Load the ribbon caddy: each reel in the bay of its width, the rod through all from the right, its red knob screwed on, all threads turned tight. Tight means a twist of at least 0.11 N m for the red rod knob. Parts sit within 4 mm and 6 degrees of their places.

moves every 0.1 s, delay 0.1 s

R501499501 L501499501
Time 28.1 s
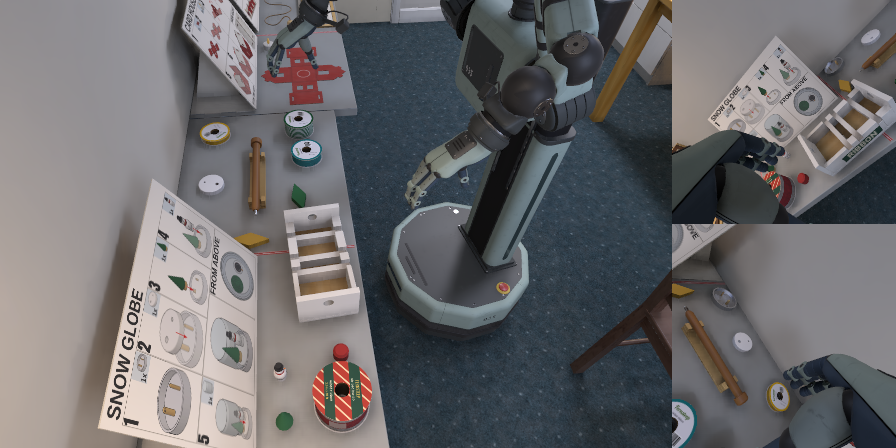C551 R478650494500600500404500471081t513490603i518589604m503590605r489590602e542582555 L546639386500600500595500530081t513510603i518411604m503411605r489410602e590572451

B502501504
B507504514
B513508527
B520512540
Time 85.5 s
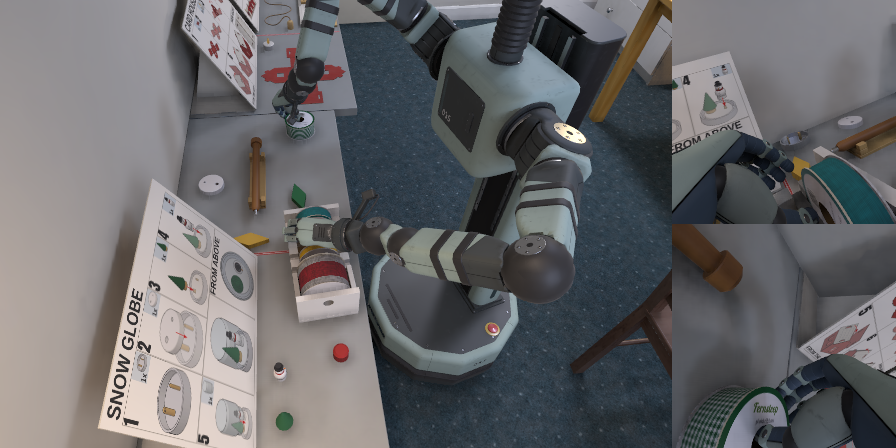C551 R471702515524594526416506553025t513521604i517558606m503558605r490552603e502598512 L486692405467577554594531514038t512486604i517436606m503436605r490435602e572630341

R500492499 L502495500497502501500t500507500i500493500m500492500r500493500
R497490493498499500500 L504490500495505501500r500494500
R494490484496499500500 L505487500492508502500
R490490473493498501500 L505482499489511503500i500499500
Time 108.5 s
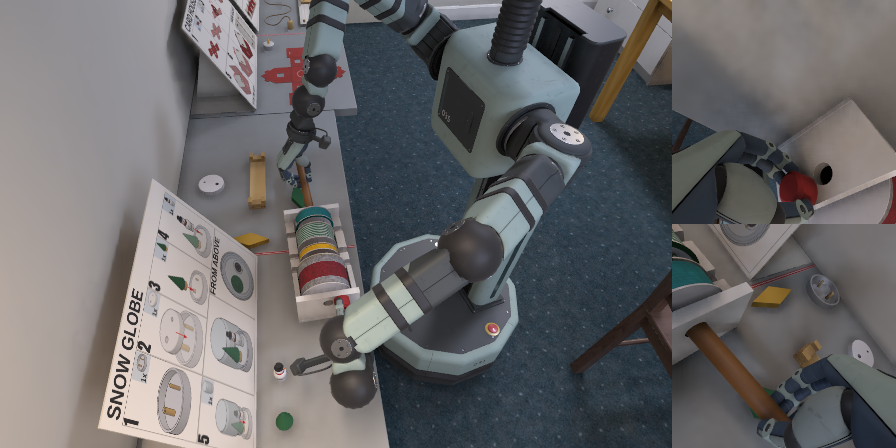C551 R483696446536593498409534475014t512526605i517552605m504552606r489551602e504595503 L507694360479499598467406492022t512479604i520444605m505444605r492464547e553636353

R504500484t499514495i501493498m500496498
R504499483
R505499482
R504499481
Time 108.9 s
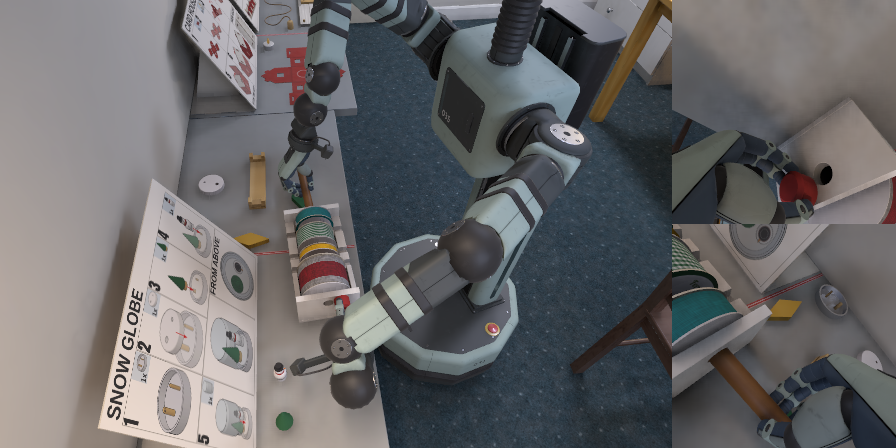C551 R484695438536593498409534475014t512525604i518552605m504552605r489551602e505596497 L507694360479499598467406492022t512479604i520444605m505444605r492464547e553636353

R504499481
R504499481
R504500482
R504500484
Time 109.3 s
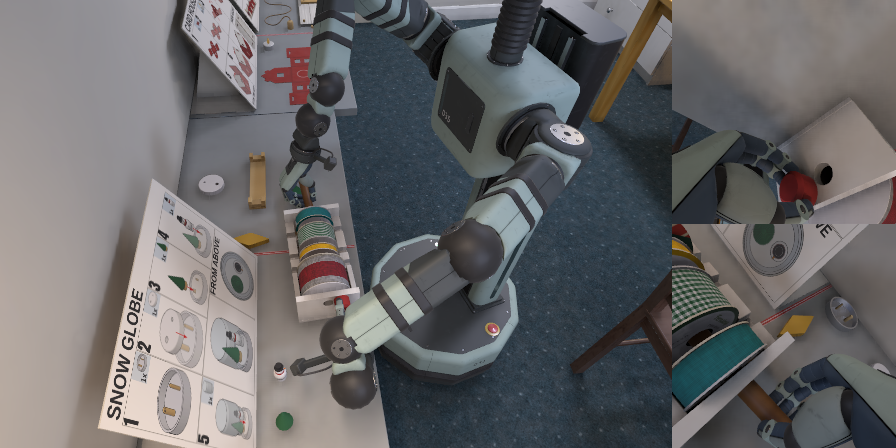C551 R486696429536593498409534475014t512525604i518552605m504552605r489551602e506597490 L507694360479499598467406492022t512479604i520444605m505444605r492464547e553636353

R503499487
R502499490
R502500495
L500499502
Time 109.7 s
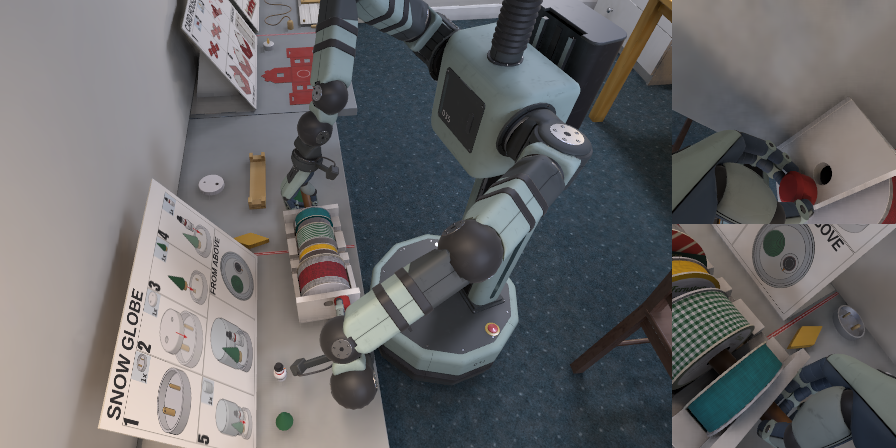C551 R487696424536593498409534476014t512525604i518551605m504552605r489551602e507598484 L507694360479499598467406492022t512479604i520444605m505444605r492464547e553636353

hold
hold
hold
Rt501515496i500495499m500497499
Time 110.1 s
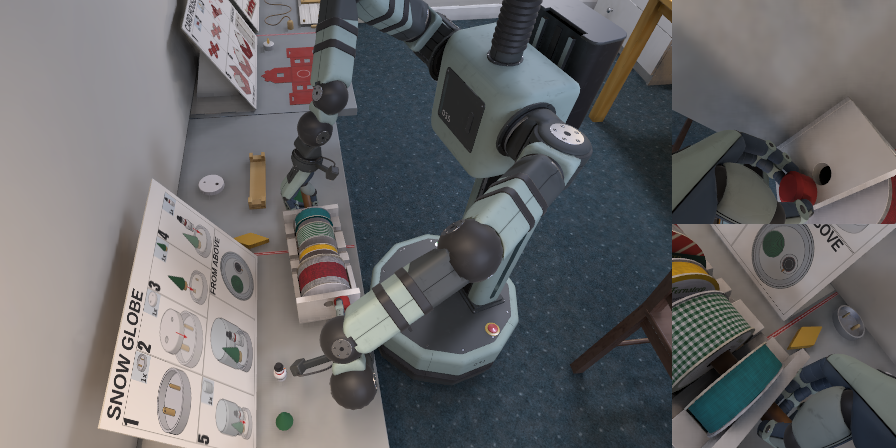C551 R487695424536593497409534476014t511525604i518551605m504552605r489551602e507598484 L507694360479499598467406492022t512478604i520444605m505444605r492464547e553636353

hold
hold
hold
R500499501500500500500
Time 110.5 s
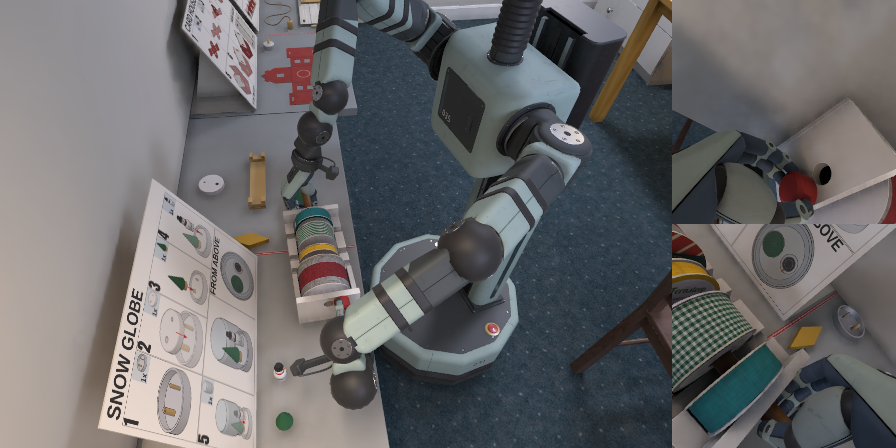C551 R487695424536593497409534476014t512525605i518552606m503552605r489551602e507598484 L507694360479499598467406492022t512478604i520444605m505444605r492464547e553636353

hold
hold
R501500501
R500499501500500500500
hold
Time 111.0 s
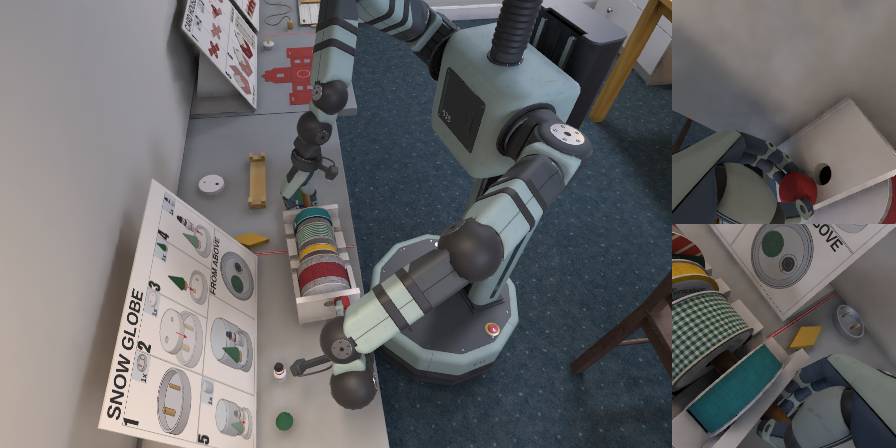C551 R487695424536593497409534476014t512525605i518552606m503552605r489551602e507598484 L507694360479499598467406492022t512479604i520444605m505444605r492464547e553636353

hold
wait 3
Rt502515495i499493498
hold
Rt501514496i500494498
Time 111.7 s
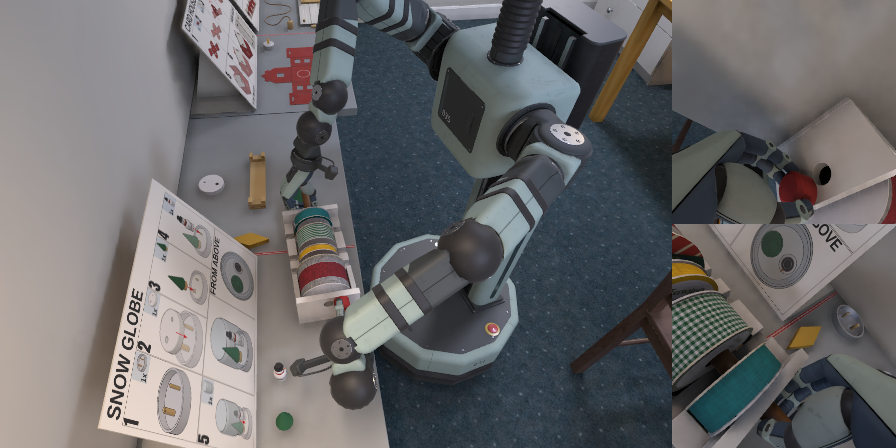C551 R487695424536593497409534476014t512525605i518552606m503552605r489551602e507598484 L507694360479499598467406492022t512479604i520444605m505444605r492464547e553636353

R501500501t500507498i500497499m500499499r500498499
R502501500t499500500i501500500m500501500r500501500 Lt502486496m500505499
Rt500499500i500501500
R502501500500499500500i500501500m500501500r500501500
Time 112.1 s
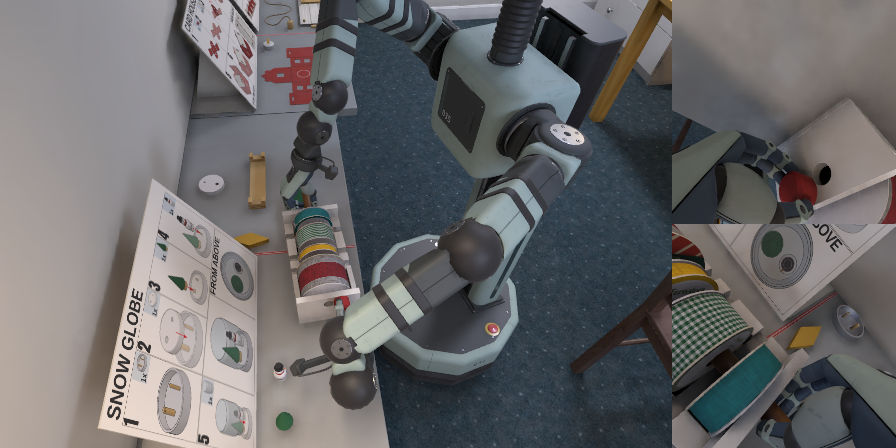C551 R487695424536593497409534476016t512524605i518552606m503552605r489551602e507598484 L507694360479499598467406492022t512478604i520444605m505444605r492464547e553636353

R501499501t500499500i500501500m500501500r500501500
R500497502i500502500m500502500r500502500
R497493506499500500500t500495500i500507500m500505500r500506500
R495488512498500501500t500493499i500511499m500508500r500509500
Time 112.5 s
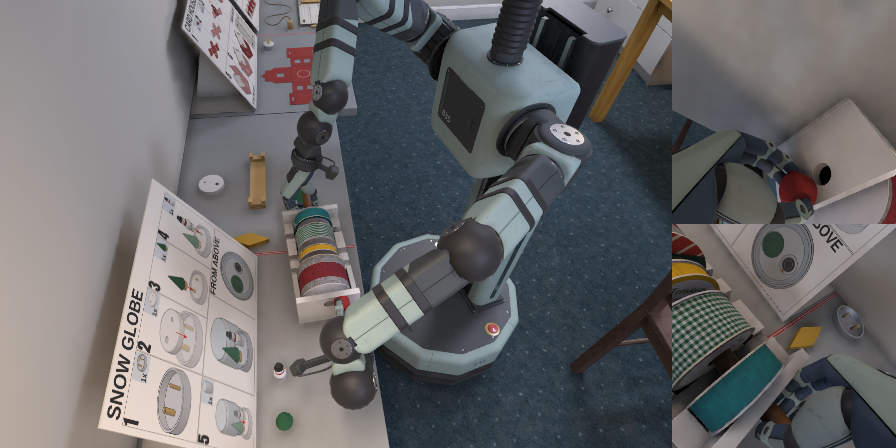C551 R487695424536593498409534476019t512523605i518554606m503554605r489553602e507598484 L507694360479499598467406492022t513478604i520444605m505443605r492464547e553636353

R494489521493501502500t500491499i500511499m500510500r500510500
R495494529486503503500t500490500i500510500m500511500r500511500
R496499536480505504500t501489500i500509500m500511500r500512500
R497502540476506505500t501490500i500508500m500510500r500511500
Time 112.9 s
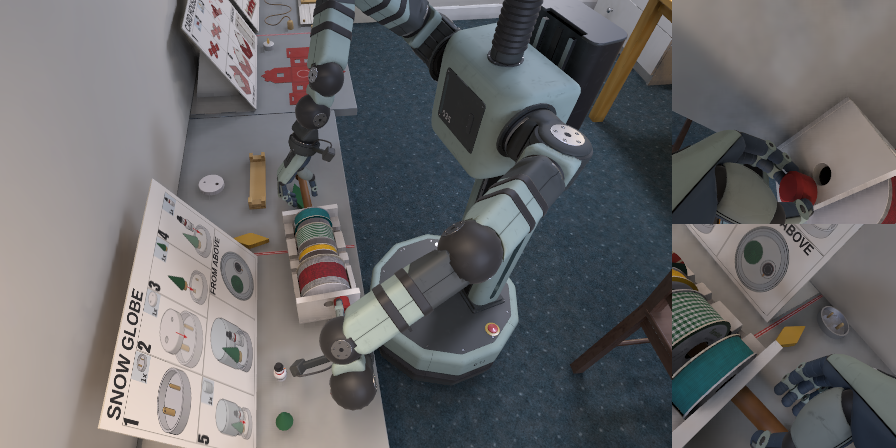C551 R484691431533593486408529474040t512514604i518566605m503565605r489564602e505595497 L507694360479499598467406492022t513478604i520444605m505443605r492464547e553636353

R498503541474506506500
R499503541473506506500t500497500
R499504538475506505500
R499504533479506504500
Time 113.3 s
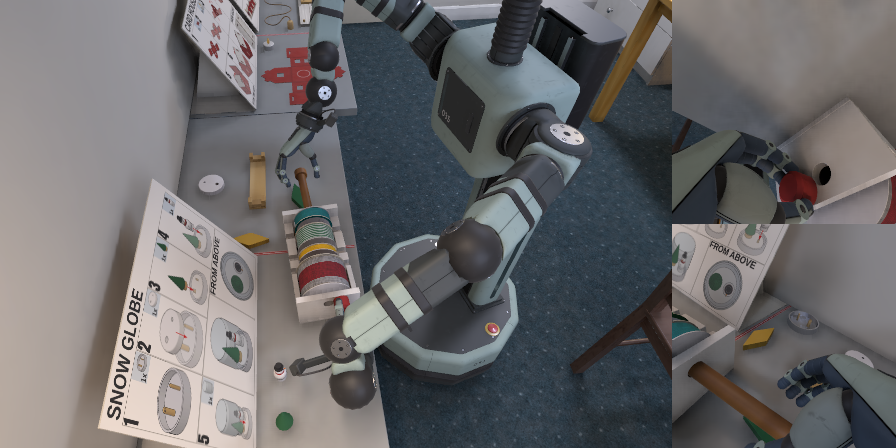C551 R482692447523583450404511475058t513504604i518574605m503574605r489575602e502606533 L507694360479499598467406492022t513478604i520444605m505443605r492464547e553636353

R499502524485504503500
R499501515490503503500
R500501508495501502500
R500500503498500500500
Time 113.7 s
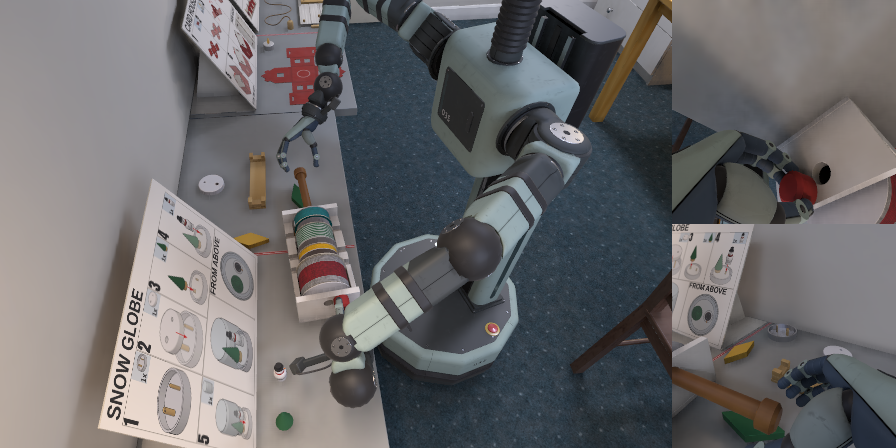C551 R481693457515570430402501480058t513504604i518574605m503575605r489575602e509624556 L507694361479499598467406492022t513478604i520444605m505443605r492464547e552636353

hold
hold
Rt500501500i500499500r501500500
R500501500501500501500t500505500i500495500m500496500r501496500
R499502499502501501500t500508500i500492500m500493500r500493500
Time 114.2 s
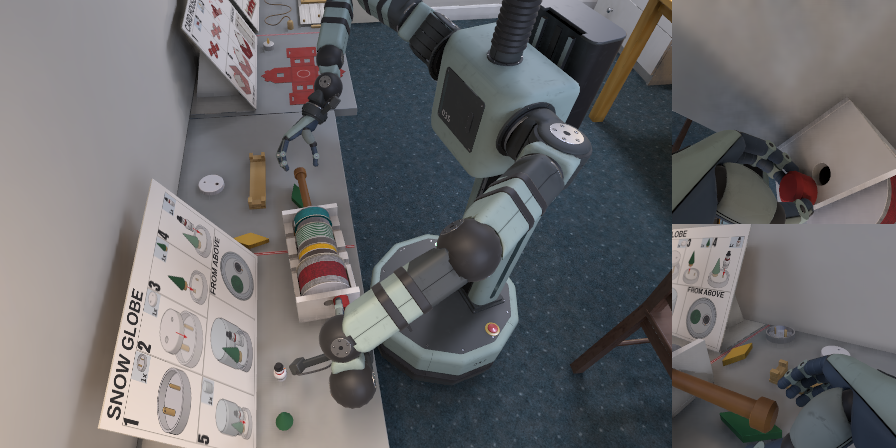C551 R481693458515569429402501480058t513504604i518574605m503575605r489575602e510625558 L507694360479499598467406492022t513478604i520444605m505443605r492464547e552636353

R499505496502501501500t500510500i500490500m500490500r500490500
R500506495t500511500i500490500m500489500r500489500
R501505495t500511500i500489500m500489500r500489500
R501503497t500510500i500489500m500489500r500489500
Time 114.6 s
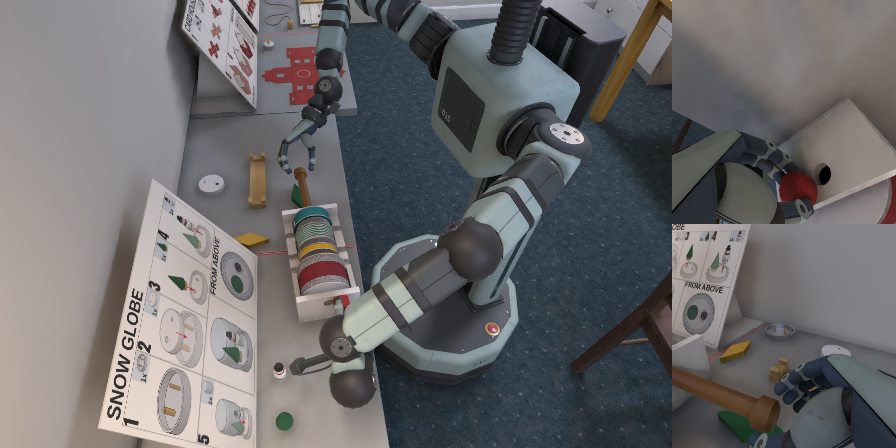C551 R481695457514570430402500481037t513514604i518563605m503564605r490565602e507625555 L507694360479499598467406492022t513478604i520444605m505443605r492464547e552636353

Rt500508500i500495500m500495500r500495500
Rt500500499i499499500m500500499r500495500
Rt501509497i499495498m500499499r500496500
Rt501517495i499489497m500496498
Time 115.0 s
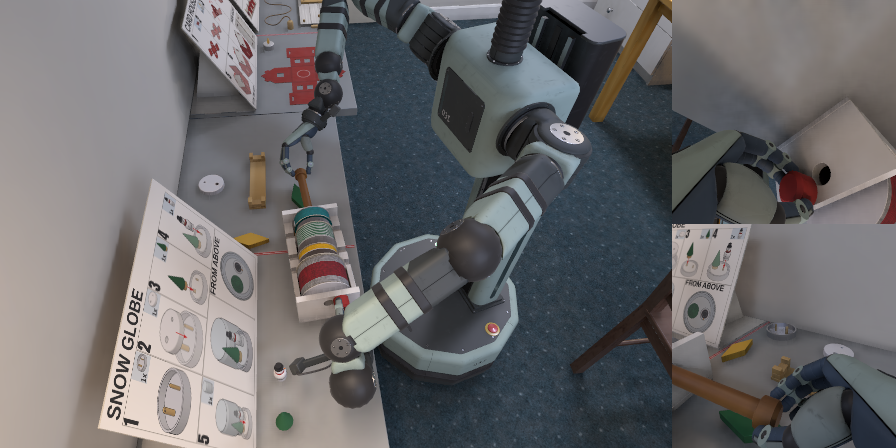C551 R481696456513570430402500481026t513519605i518558606m503557605r490554602e506625553 L507694360479499598467406492022t513478604i520444605m505443605r492464547e552636353

Rt502522493i500486496m500494498
hold
Ri499484495m501494498r500499500
Rt501520494
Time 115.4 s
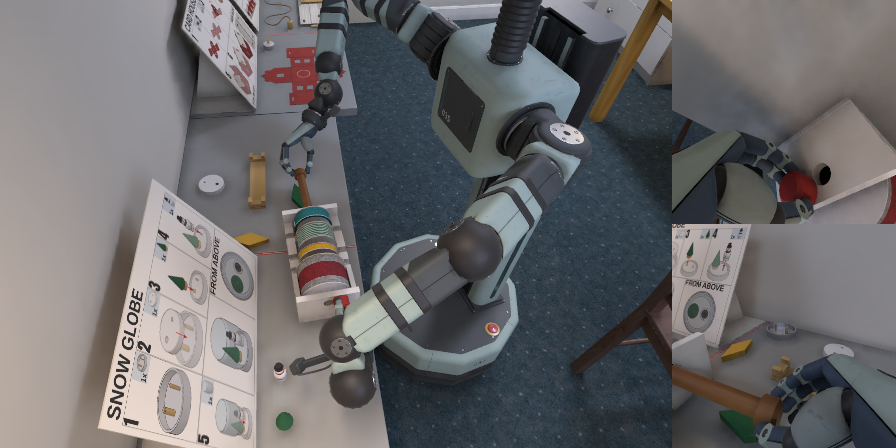C551 R480696456513570430402500481023t513522604i518558606m503556604r490552602e506625553 L507694360479499598467406492022t513478604i520444605m505443605r492464547e552636353

Rm501494499
hold
hold
R502497500
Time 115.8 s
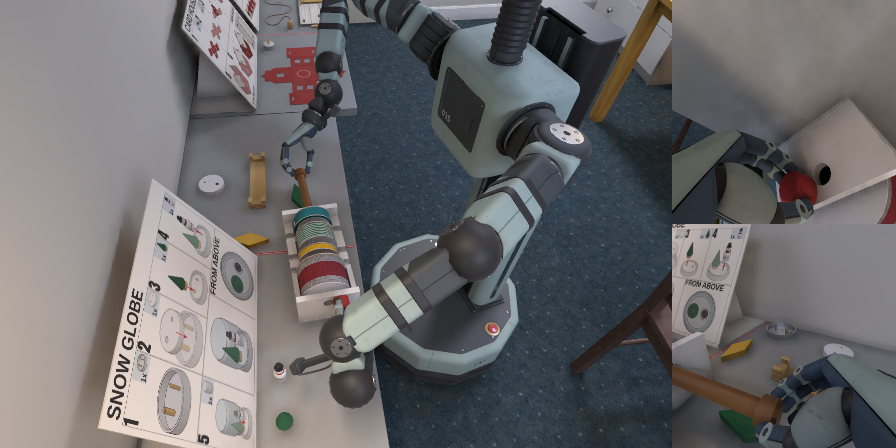C551 R481696456513570430402500481022t513522604i518558606m503556605r490551602e506625553 L507694360479499598467406492022t513478604i520444605m505443605r492464547e552636353

R502494499
R503495497
R503498493 Lm500507498
R504500487
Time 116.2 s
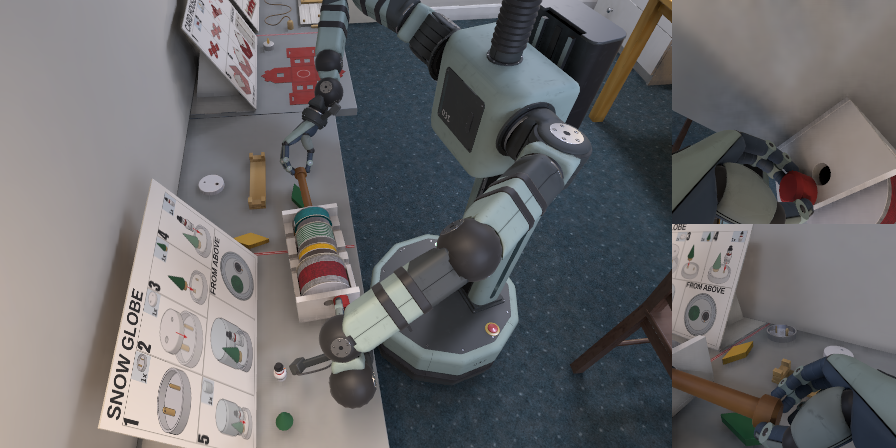C551 R481695455513570430402500481022t513522604i518558606m503556605r490551602e505623552 L507694361479499598467406492022t513478604i520444605m505443605r492464547e552636353

R505500482
R505499478
R506499476e485495472
R506499475e486495469
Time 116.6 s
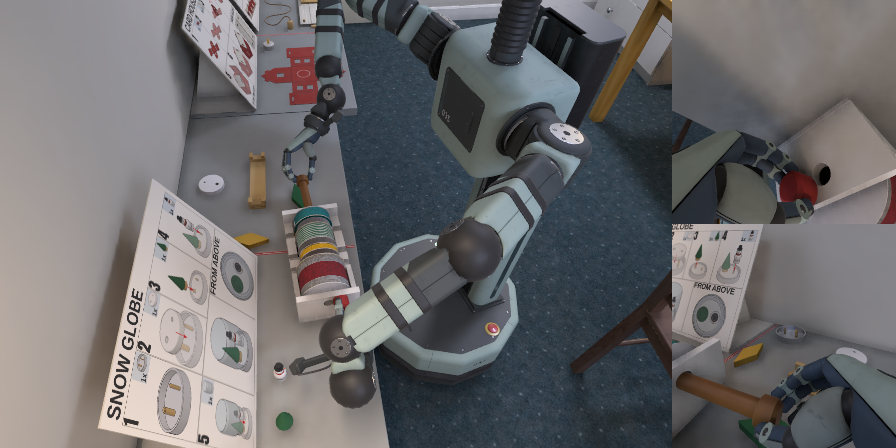C551 R482695448513571430402500481022t513522604i518558606m503556605r490551602e501621544 L507694360479499598467406492022t513478604i520444605m505444605r492464547e552636353

R506500476e487494468
R506499477e489495470
R505499480e492496473
R504499486e495497480
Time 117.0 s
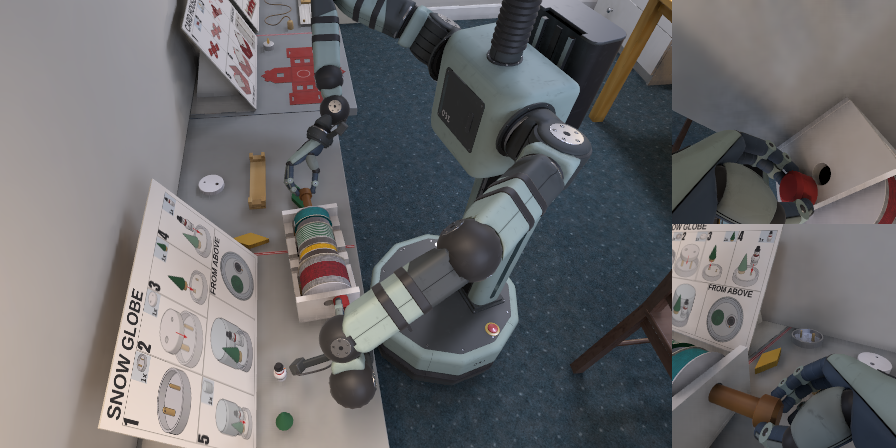C551 R485695437513570430402500481022t513522604i518557606m503556605r490551602e495619531 L507694360479499598467406492022t513478604i520444605m505444605r492464547e553636353

R502499492e497499488
R502500497e498500494
Re499501498
R501499501 Lt500487497
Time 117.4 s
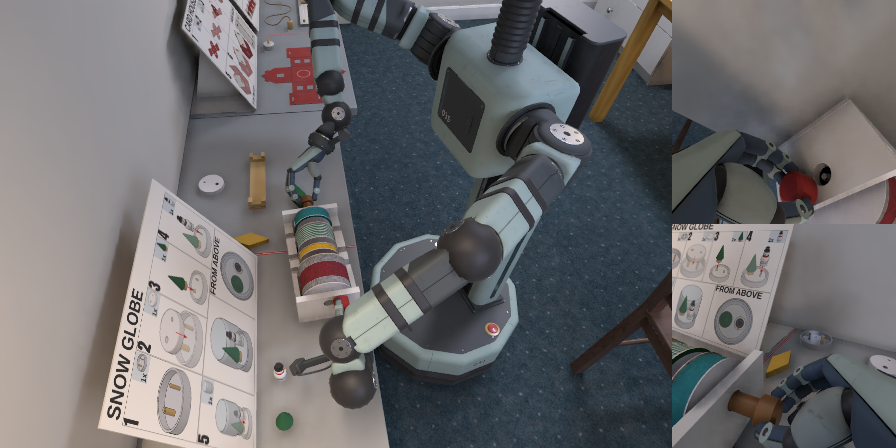C551 R486695432513570430402500481022t513522604i518557606m503556605r490551602e494618525 L507694360479499598467406492022t513478604i520444605m505444605r492464547e553636353

hold
R501499500
R502499499500500503500t500520494
R502499497499500505500 Lt501491498i499505499m500504499
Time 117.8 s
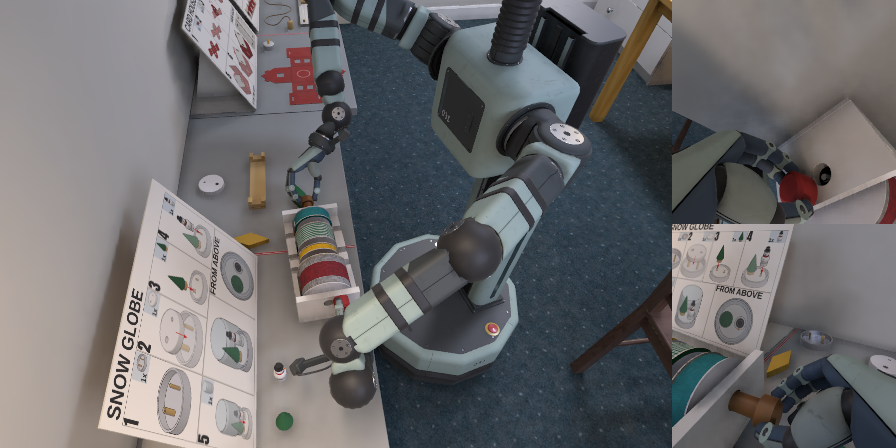C551 R486695432513570430402500481022t513522604i518557606m503556605r490551602e494618525 L507694360479499598467406492022t512479604i520444605m505444605r492464547e553636353

R503499496499499506500
R503499496498499507500 Lm500504498
R503499495498500508500
R503500496498500507500
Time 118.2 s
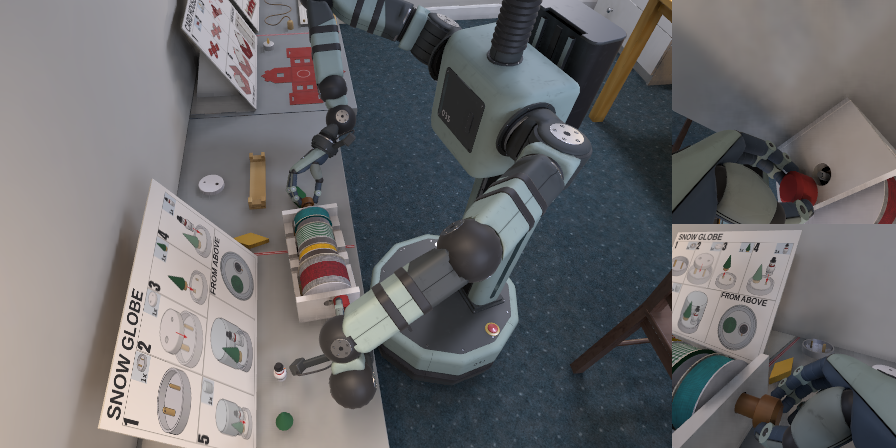C551 R486695430508570429402491480022t513522604i518557606m503556605r490551602e493621524 L507694360479499598467406492023t512479604i520443605m505443605r492464547e553636353

R504499495498499507500
R503499496498500507500
R503499495498500507500
R503499494498500507500 Lt501489498i499506499m500505499
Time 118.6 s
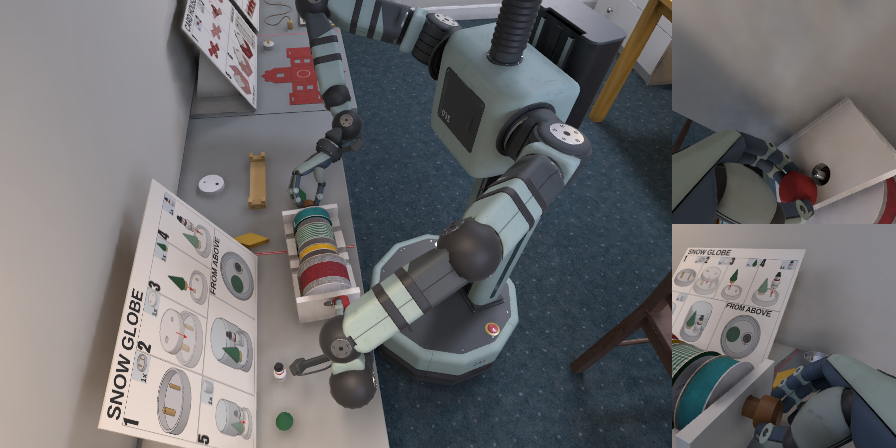C551 R487695429500569428404480481023t512522604i518557606m503556605r490551602e491626522 L507694360479499598467406492023t512479604i520444605m505443605r492464547e553636353

R504499493498499508500 Lt501488497i499507498
R504500493498499507500 Lt502486496i499508498m500506498
R503500495498499506500
R504500496499499504500
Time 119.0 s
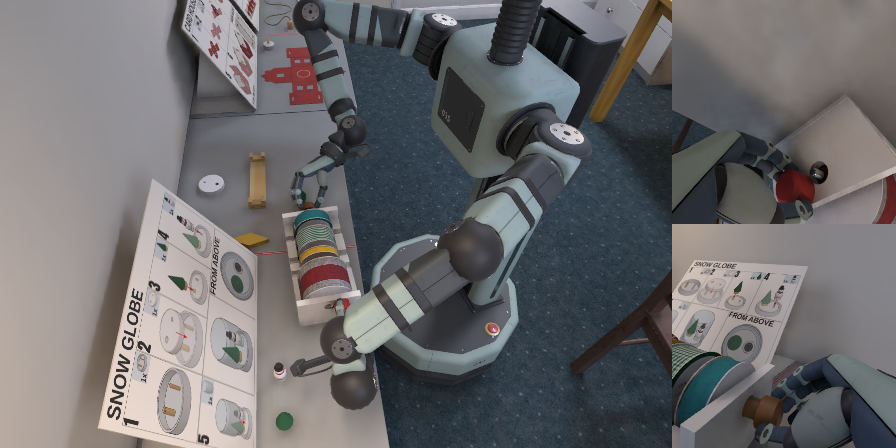C551 R487695427492567427407469482023t512521604i517557605m503556605r490551602e489633518 L507694360479499598467406492022t512478604i520444605m505445605r492464547e553636353

R501500502500500499500 L501499501
R501499502
hold
hold
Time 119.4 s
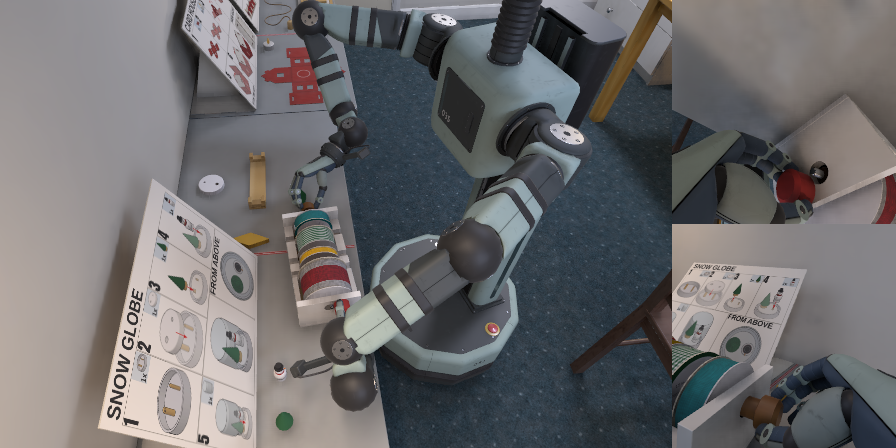C551 R487695427491567426407468482023t512521604i518557605m503556605r490551602e489634517 L507694360479499598467406492022t512478604i520444605m505445604r492464547e553636353

hold
hold
R502500502499499500500 Lt501491498i500506498m500502499
R502500502499500500500 Lm500502500
R502501502499501500500
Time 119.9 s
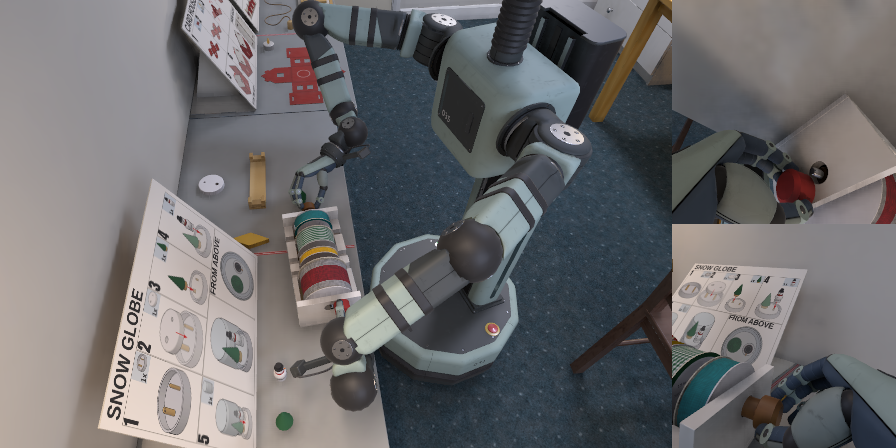C551 R487695427491567426407468482023t512521604i518557605m503556605r490551602e489634518 L507694360479499598467406492022t512479604i520444605m505444605r492464547e553636353

R503501502498502500500 Li499506499
hold
hold
hold
